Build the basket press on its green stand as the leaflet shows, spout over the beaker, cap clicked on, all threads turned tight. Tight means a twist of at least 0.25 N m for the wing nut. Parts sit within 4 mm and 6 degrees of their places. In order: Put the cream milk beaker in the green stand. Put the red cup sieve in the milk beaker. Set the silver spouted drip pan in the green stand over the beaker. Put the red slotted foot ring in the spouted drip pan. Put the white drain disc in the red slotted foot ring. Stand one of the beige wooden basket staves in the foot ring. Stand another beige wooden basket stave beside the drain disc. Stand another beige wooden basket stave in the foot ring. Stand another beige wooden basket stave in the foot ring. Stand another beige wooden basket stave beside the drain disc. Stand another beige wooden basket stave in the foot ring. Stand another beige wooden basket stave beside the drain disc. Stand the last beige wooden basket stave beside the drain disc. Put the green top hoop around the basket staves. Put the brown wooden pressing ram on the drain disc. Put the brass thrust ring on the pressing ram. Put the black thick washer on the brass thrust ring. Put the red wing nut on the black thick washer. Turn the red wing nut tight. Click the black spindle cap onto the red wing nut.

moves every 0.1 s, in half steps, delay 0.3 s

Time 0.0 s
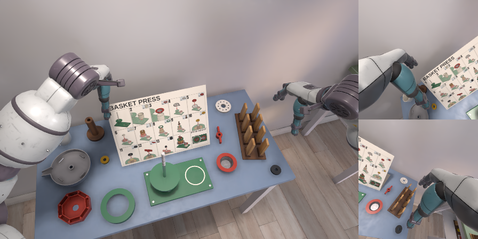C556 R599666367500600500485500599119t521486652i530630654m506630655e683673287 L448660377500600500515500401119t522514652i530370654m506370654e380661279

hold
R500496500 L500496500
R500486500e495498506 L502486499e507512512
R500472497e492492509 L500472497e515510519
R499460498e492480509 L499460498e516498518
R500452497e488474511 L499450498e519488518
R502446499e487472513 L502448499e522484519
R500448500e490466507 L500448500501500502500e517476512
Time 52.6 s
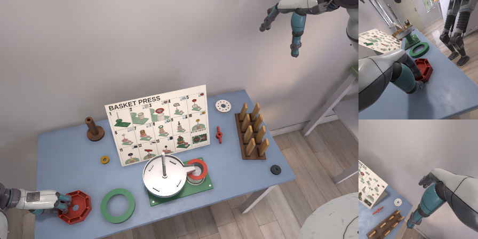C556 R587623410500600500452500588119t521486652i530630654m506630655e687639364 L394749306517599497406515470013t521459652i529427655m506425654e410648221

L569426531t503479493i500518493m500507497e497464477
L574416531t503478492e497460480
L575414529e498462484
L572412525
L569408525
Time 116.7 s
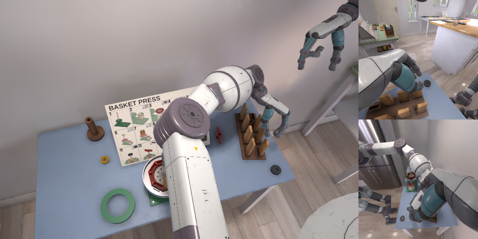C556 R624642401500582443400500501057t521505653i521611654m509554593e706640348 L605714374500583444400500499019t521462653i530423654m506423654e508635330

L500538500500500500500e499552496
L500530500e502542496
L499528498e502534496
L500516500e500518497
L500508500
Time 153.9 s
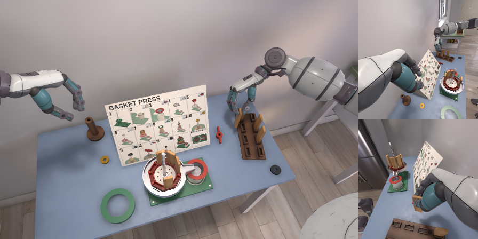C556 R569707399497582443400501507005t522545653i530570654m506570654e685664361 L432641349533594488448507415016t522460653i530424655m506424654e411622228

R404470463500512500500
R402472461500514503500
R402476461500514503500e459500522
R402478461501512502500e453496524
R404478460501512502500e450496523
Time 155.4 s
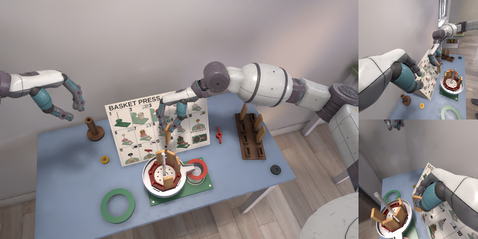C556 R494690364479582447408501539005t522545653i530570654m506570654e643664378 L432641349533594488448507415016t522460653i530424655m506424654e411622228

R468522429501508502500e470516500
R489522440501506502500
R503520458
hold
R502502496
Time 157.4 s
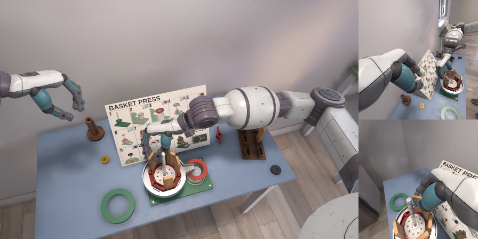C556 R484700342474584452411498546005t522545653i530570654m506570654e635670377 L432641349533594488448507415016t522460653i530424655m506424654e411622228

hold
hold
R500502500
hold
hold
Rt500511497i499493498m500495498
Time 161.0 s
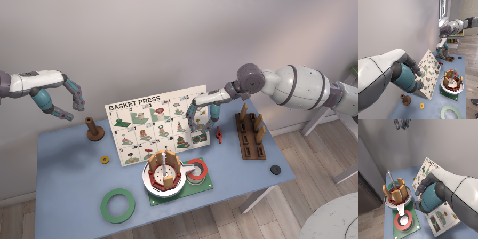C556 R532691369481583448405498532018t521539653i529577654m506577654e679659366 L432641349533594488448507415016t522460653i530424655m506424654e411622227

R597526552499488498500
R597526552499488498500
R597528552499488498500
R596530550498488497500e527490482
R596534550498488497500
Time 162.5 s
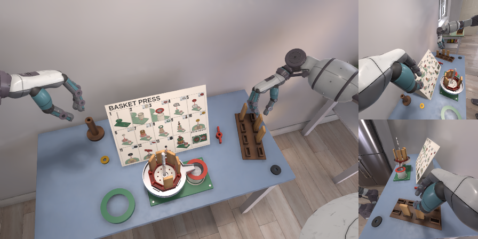C556 R603717406499582442400499500018t521539653i529577654m506577654e697660354 L432641349533594488448507415016t522460653i530424655m506424654e411622227

hold
R498504501
R498516501
R499530498
R499536498499500498500
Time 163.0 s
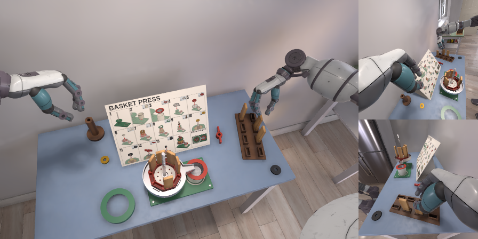C556 R604718407500582443400500499018t521539653i529577654m506577654e696661354 L432641349533594488448507415016t522460653i530424655m506424654e411622227

R500534500
R500530500
R500524500
R500514500
hold
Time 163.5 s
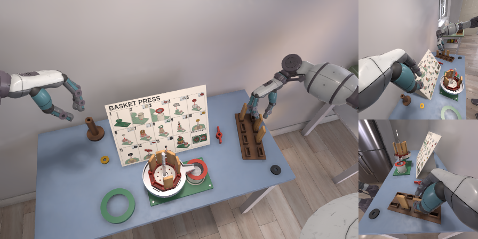C556 R604727407501582442400501499018t521539653i529577654m506577654e694664354 L432641349533594488448507415016t522460653i530424655m506424654e411622228

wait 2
Rt500502500i500498500m500496500
Rt500504500i500496500m500495500
Rm500495500
Rt500503500i500496500m500495500
Rt500503500i500496500m500495500
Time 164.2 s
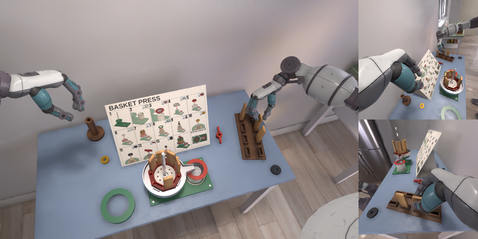C556 R603728407501582442400501499016t521540653i529576654m506575655e694664354 L432641349533594488448507415016t522460653i530424655m506424654e411622227

Rt500503500i501496500m500495500
Rt500499500i501496500m500500499
Ri500495500
Rt500507498i500497499m501496498
Rt501515496i499495497m501494498
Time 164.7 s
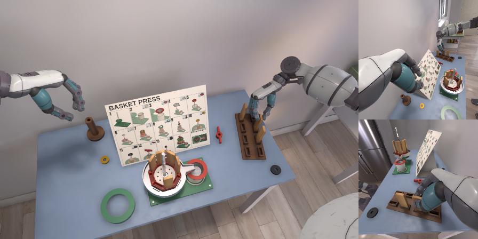C556 R603728407501582442400501499007t522542653i530571655m505570655e694664354 L432641349533594488448507415016t522460653i530424655m506424654e411622227

Rt502521494i499492496m501492498
Rt502519494
Rt501517494i500490496
hold
R502492499
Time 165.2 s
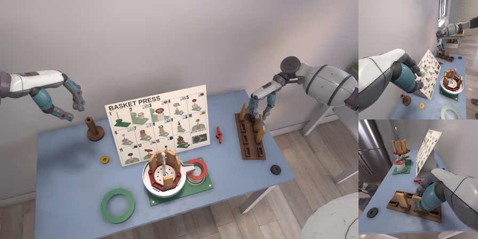C556 R603728407501582442400501499005t522544653i529570654m506569655e694664354 L432641349533594488448507415016t522460653i530424655m506424654e411622228

R502476499
R500460500
R500452497
R492448493e508478501
R479444489e505478504
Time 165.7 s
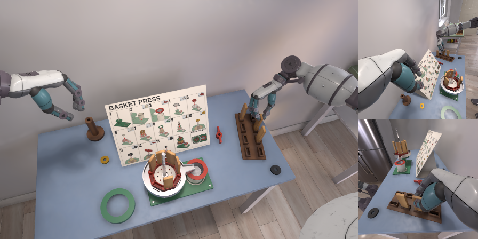C556 R604725407501582443400500499005t522544653i530569654m506569655e695663354 L432641349533594488448507415016t522460653i530424655m506424654e411622228

R457442483500498500500e494486509
R432440477e484492515
R414442473498498501500m500492496e471498522
R405446474498498501500e462504526
R403452476498498501500e456504531
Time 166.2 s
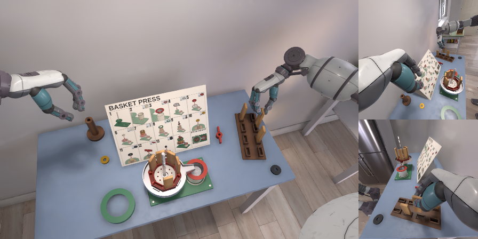C556 R597711404502582443400501498005t522544653i530570654m506569655e695659356 L432641349533594488448507415016t522460653i530424655m506424654e411622228

R401458475500496500500
R399460474
R398462472501498502500
R398466472500498503500e437504533
R397466473498498501500e433500534
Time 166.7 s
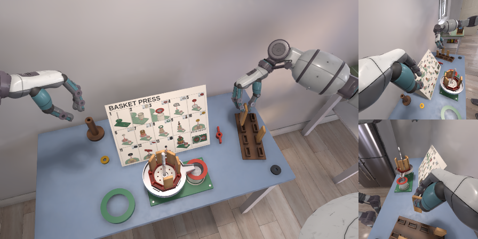C556 R572698397504582443400501495004t522544653i530570654m506569655e682660364 L432641349533594488448507415016t522460653i530424655m506424654e411622228

R397470473500498500500e431498532
R397474471500496500500
R396472469
R396474469501498502500
R397476468501498502500e420496524
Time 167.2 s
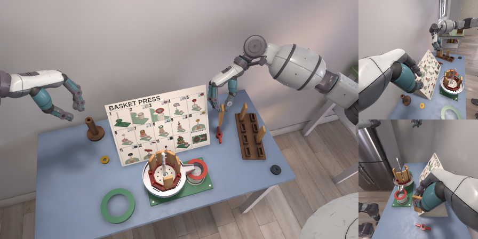C556 R545689390505582443400501493004t522544653i530570654m506569655e664661373 L432641349533594488448507415016t522460653i530424655m506424654e411622228

R398478465500496503500e419492522
R396480463501496502500e416492519
R396482463500496500500e411496515
R397482461500496500500e409494512
R397486458501496502500e408496508
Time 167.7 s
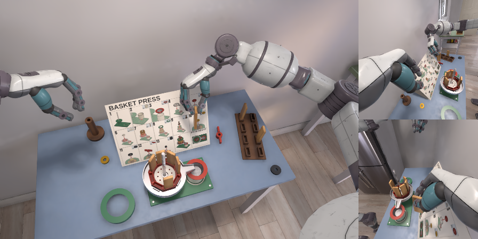C556 R518683381507582443401500489004t522544653i530570654m506569655e641660379 L432641349533594488448507415016t522460653i530424655m506424654e411622228

R399490454501496502500e410496504
R402492451501496502500e410492501
R405496444501494502500e409496496
R408502439501494502500e411500492
R418512432500492500500e423506488
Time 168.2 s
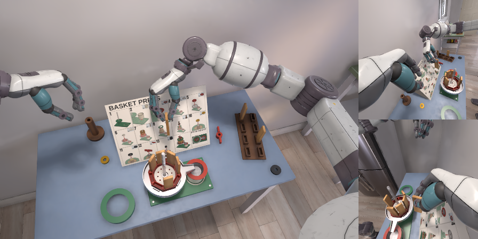C556 R491679370510582443401501485004t522544653i530570654m506569655e616658380 L432641349533594488448507415016t522460653i530424655m506424654e411622228

R433518428500492503500t502516495i500491497m500491496e436510489
R455524424500492503500
R482534423501492502500
R509542426500492500500
R533548427500492500500e530534497
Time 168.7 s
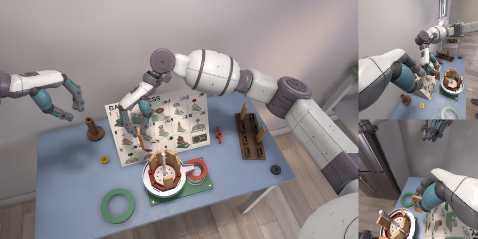C556 R470682352513582444403500478004t522544653i530570654m505568655e597660378 L432642349533594488448507415016t522460653i530424655m506424654e411622228

R545546438498494501500e544530499
R548540451498496501500
R537528469
R517514487500498500500
R503502498t500516495i499490496
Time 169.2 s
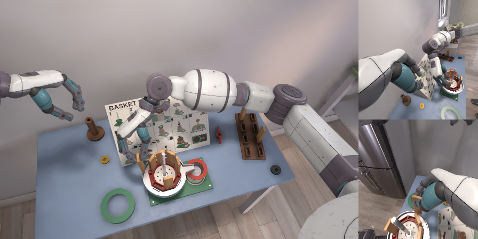C556 R476693334517582445404500471004t523544653i530570654m505568654e604668377 L432641349533594488448507415016t522460653i530424655m506424654e411622228

hold
hold
R505500504500496503500
R509500506498492507500
R511502504498492507500
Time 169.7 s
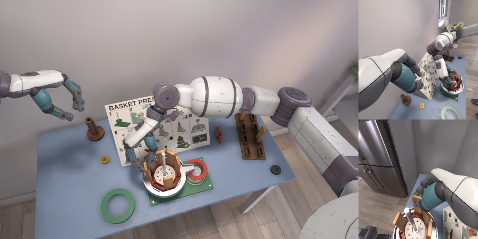C556 R479696331517582445405500470004t523544653i530570654m505567654e606669377 L432641349533594488448507415016t522460653i530424655m506424654e411622227

R510504503498492507500
R508504504498492504500
R505504504498494504500
R504504502500496503500
R503508500
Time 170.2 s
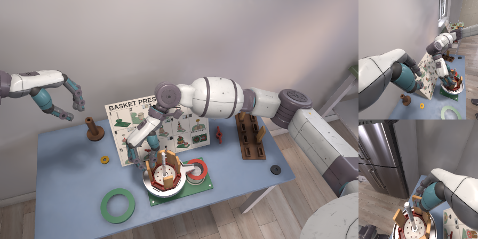C556 R481696332516582445407494464004t523544653i530570654m505567654e607672376 L432641349533594488448507415016t522460653i530424655m506424654e411622228

R503510500500498500500t499516495m501492496
R500514500
R500516500
R500518500
R500522500
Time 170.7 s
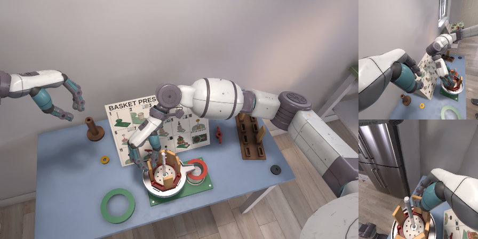C556 R482698332517582445408493461004t522544653i530570654m505567654e607674375 L432641349533594488448507415016t522460653i530424655m506424654e411622228

R500526500e504508499
R500518500
hold
hold
hold
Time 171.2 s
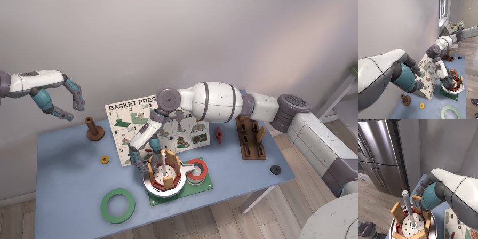C556 R482704332517582445408493461004t522544653i530570654m505567654e608676375 L432641349533594488448507415016t522460653i530424655m506424654e411622228

Rt499512496i500493498m501494497
Rt500504499i500498499m500498499
Rt500499500i500501500m500501500
hold
Rt500499500i500501500m500501500
Rm500501500
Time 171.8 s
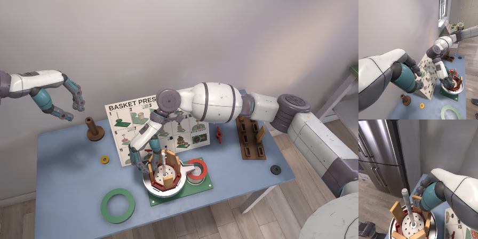C556 R482703332517582445408493461006t523543653i530571654m505568654e608676375 L432641349533594488448507415016t522460653i530424655m506424654e411622228

Rt500497500i500503500m500503500
Rt499495500i500505500m500507500
Ri500505500m500507500
Rt499499500i500503500
hold
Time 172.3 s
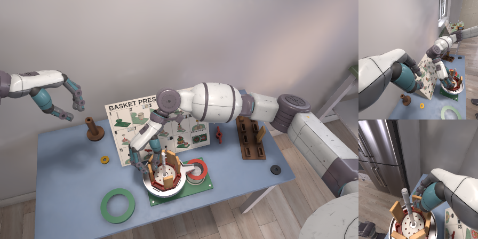C556 R482704332517582445408493461013t522539653i530574654m505572654e608676375 L432641349533594488448507415016t522460653i530424655m506424654e411622228

hold
R500496500t500501500
R500474500
R500452500
R500442503
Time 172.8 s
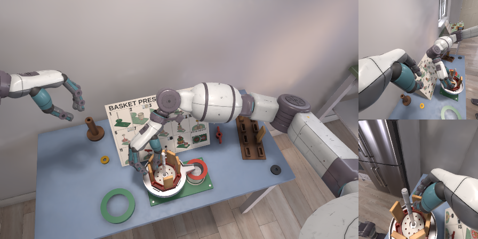C556 R482703332517582445408493461018t521538653i530577654m505577655e608676375 L432641349533594488448507415016t522460653i530424655m506424654e411622228

R502446506e499472508
R509460521e506476508
R517474542500502500500e519482508
R537482565500504500500e539486508
R557482578499506498500e556486508
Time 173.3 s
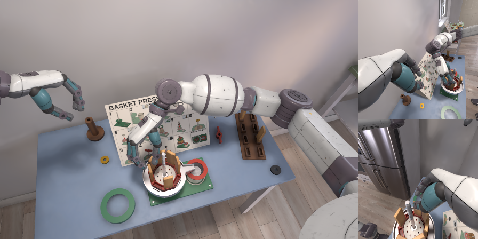C556 R483691334516582446408493461018t522539653i530577654m505577655e608670377 L432641349533594488448507415016t522460653i530424655m506424654e411622228

R574484580499508498500e573488507
R586494573500508497500e584492504
R594502564500510497500e593494500
R598506559500510497500e599494495
R603514552500510497500e601498488
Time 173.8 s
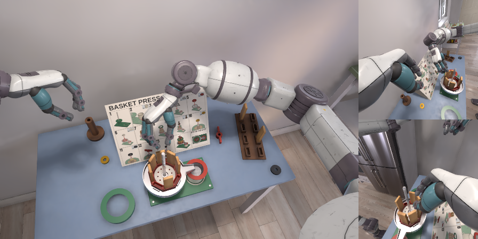C556 R498687353514582445406494467018t522539653i530577654m505577655e624667379 L432642349533594488448507415016t522460653i530424655m506424654e411622228

R605518548500510497500e603496484
R604518544500512497500
R606524540499512496500
R605524535499510496500
R605528535500510497500e596490467
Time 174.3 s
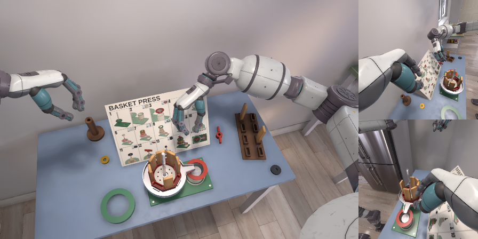C556 R525691367509582444403495477018t522539653i530577654m505577655e651666375 L432641349533594488448507415016t522460653i530424655m506424654e411622228

R605528533500510497500e593486464
R607532531500510497500e588486460
R606532530499508496500e582486460
R606534530499508496500e578484458
R605538528500508497500e573486457
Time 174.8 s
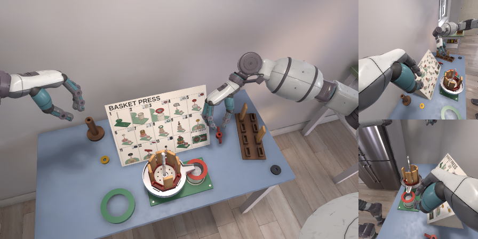C556 R552698376505582443401497487018t522539653i530577654m505577655e677664366 L432641349533594488448507415016t522460653i530424655m506424654e411622227

R603538529499508498500e569484455
R605540528499508498500e561482458
R603540529500506497500e555480460
R600542529500504497500
R595542528500504497500
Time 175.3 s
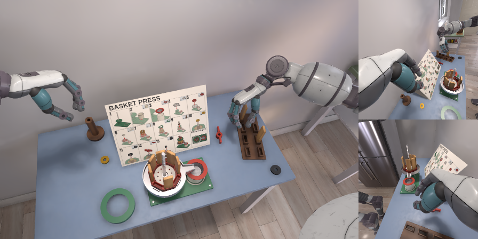C556 R580707384502582443400499495018t522539653i530577654m505577655e696660354 L432641349533594488448507415016t522460653i530424655m506424654e411622227

R581538526
R561530521
R533518513
R511506504
hold
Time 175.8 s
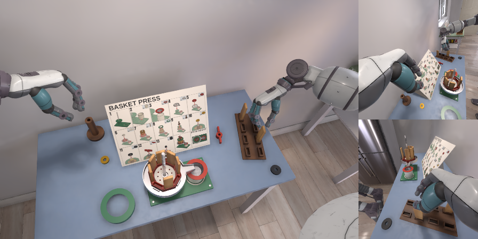C556 R603717391501582443400500499018t522539653i530577654m505577655e705657347 L432641349533594488448507415016t522460653i530424655m506424654e411622228

hold
R499516498500502500500
R500530500
R500538500
R498534501
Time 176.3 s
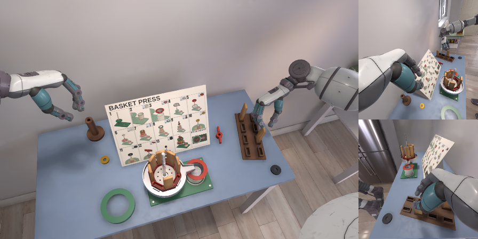C556 R604719391501582443400500499018t521539653i530577654m505577655e706657347 L432641349533594488448507415016t522460653i530424655m506424654e411622228

R498530501
R500524500
hold
R500504500
Re500492503
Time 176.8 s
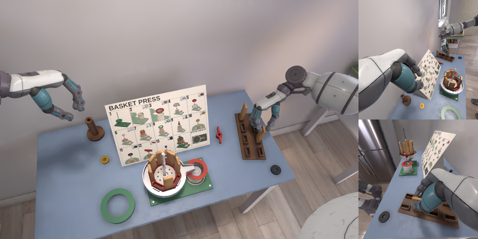C556 R604728391500582442400500499018t521539653i530577654m505577655e704660347 L432641349533594488448507415016t522460653i530424655m506424654e411622228

hold
hold
Rt500502500m500498500
Rt500505500i500496500m500495500
Rt500505500
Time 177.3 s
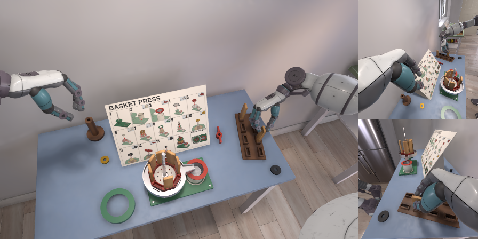C556 R604728391500582443400500499018t522539653i530577654m505577655e704659347 L432641349533594488448507415016t522460653i530424655m506424654e411622228

Rt500505500i500496500m500495500
Rt500505500i500496500m500495500
Rt499500500i500496500m500498500
Ri500496500m500500499
Rt500508498i500498499m501497499
Rt502516495i500495498m501495498
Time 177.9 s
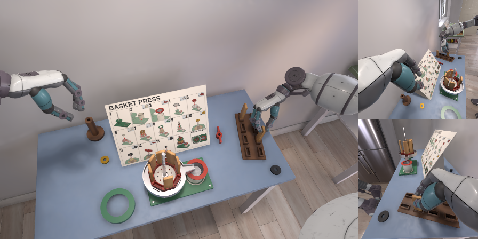C556 R604728391500582443400500499007t522544654i530572655m505571655e704659347 L432641349533594488448507415016t522460653i530424655m506424654e411622228

Rt502521493i500492496m501493497
Ri500490496
Rm500492497
R500496500
R500482500
